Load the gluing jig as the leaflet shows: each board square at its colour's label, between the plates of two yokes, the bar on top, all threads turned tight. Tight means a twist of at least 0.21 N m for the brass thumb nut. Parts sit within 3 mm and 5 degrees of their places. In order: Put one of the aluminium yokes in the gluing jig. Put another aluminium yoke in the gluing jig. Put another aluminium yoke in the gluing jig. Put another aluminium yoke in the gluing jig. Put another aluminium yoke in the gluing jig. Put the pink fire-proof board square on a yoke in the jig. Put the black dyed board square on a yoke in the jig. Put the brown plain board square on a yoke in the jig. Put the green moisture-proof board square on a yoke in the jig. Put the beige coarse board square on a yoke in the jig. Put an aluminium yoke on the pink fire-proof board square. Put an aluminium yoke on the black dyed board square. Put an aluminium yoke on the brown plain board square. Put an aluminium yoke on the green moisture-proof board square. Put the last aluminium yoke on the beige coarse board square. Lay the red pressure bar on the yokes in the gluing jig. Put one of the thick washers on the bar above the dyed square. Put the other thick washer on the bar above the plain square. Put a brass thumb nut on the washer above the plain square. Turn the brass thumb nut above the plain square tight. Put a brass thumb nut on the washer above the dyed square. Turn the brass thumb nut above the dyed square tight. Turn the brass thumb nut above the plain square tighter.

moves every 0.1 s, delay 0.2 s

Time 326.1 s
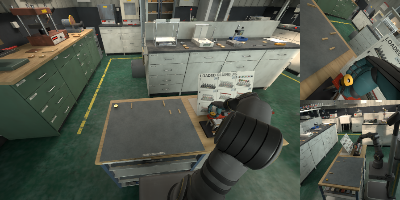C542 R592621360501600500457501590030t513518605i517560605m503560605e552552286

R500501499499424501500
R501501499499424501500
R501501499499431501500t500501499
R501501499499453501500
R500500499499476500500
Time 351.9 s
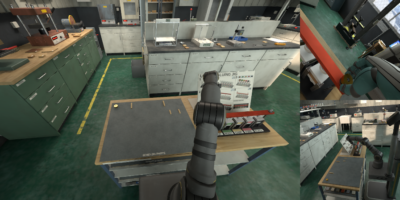C541 R591621358500600500526500403020t513522604i518555605m503555605e549569312

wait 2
R500499499500499500500t501506499i499497499m500498499
R500499499500498500500t500499500i500499500m500499500
R500499499500495500500i500501500m500501500
R500499500500492500500t500499500i500502500m500502500
R500499500500483500500t500499500i500503500m500503500
R500499500500472500500t500498500i500503500m500503500
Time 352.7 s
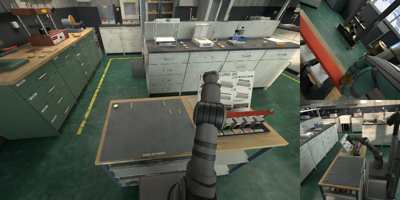C541 R591621358500600500530500405024t513519605i518557605m503556605e548568311

R500499500500454500500i500501500
R500499501500439500500
R500499500500429500500m500502500
R500499500500425500500t500501500i500501500
R499500500500424500500
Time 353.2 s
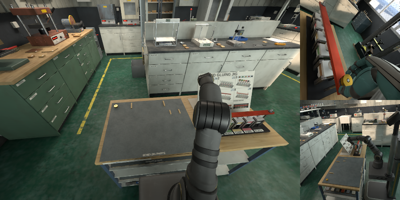C541 R592621358500600500581501442028t513518605i518559605m503559605e543557299

R499500501500424500500m501501500
R498500501501428500500
R499499500501433500500
R500499500501440500500
R501499500501446500500
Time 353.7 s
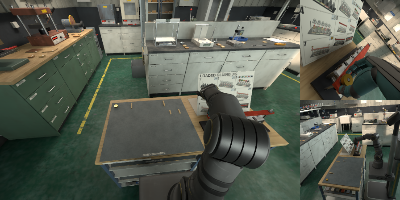C542 R592622360499600499591501541029t513519605i518560605m504560605e542549279

R502499500501451500500
R502499500501453500500
R502499500501453500500
R502498501501452500500
R501498502501449501500
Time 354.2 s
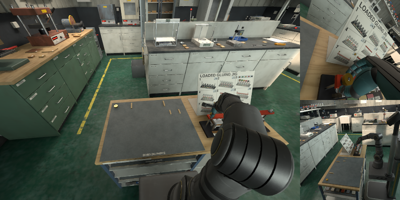C542 R592622359500600498541502591029t513519605i518560605m504560605e543548274

R501498502501442501500
R501499502501433501500
R501499501501427501500
R501500501501424502500e543527545
R500500500500423502500
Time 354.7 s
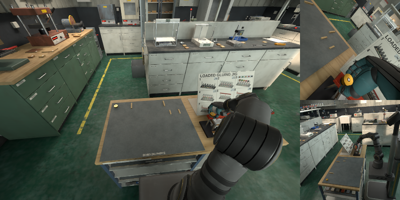C542 R592621360501600499460502592029t513519605i518560605m504560605e551552286

R501500500500423502500
R501500499500423501500
R501500499500429501500
R501501499499451501500
R500500500499474501500
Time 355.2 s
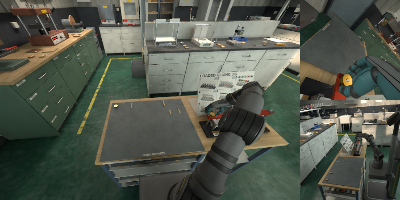C542 R592621360501600501400501507029t513519605i518560605m504560605e566567303

hold
hold
hold
R500500500
hold
R500501500
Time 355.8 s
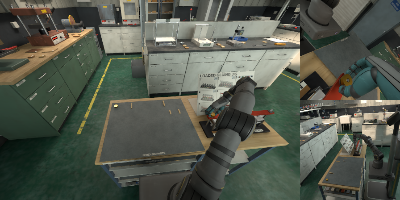C542 R592621360500600500401500485029t513519605i518560605m504560605e568571307

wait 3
Rt500501500i500501500m500499500
R500500500500501500500t500506500i500496500m500495500
R500500500500502500500
R500500500500505500500t500505500m500495500
R500499500500508500500t500500499i500496501m500495500
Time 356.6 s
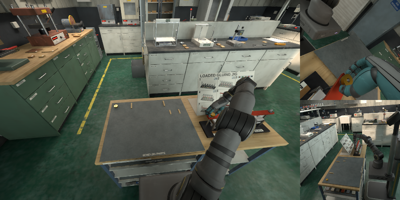C542 R592622360500600500401500486023t513521605i518558605m504557605e568571307

R499499501500517500500t500502499i499500500m500499499
R499500501500528500500t501509498i499497499m500498499
R500500501500544500500t501516496i499494497m500496498
R500500500500557500500t502519495i500490497m500494498
R500499500500567500500
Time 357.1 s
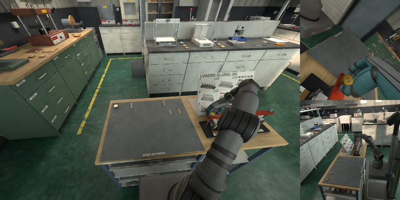C542 R592622360500600500401500514021t512522604i518556605m504556605e566566302

R499499500500570500500
R499499500500571500500t504516495
R499499500500571500500
R499499500500572500500
R499500500500571500500
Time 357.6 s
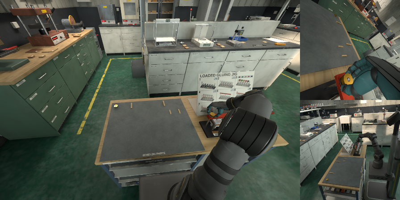C542 R592622360500600499455501589019t511524604i519556605m503555605e553552287

R499500500500564500500
R499499501501555499500
R499499501501548499500
R499499501500546499500t505515496i498489497
R499500502500545499500
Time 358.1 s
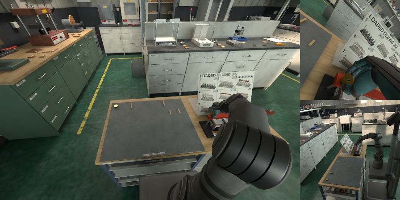C542 R592622359499600499547501588019t511524604i519557605m503555605e543548274

R500499502500546499500
R500499502500553499500
R501499502500559499500
R501499502500550498500
hold
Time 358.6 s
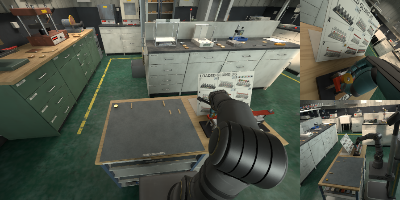C542 R592622360498600500594502535019t513524604i517557605m503555605e542549278

hold
R501499501499503499500
hold
hold
hold
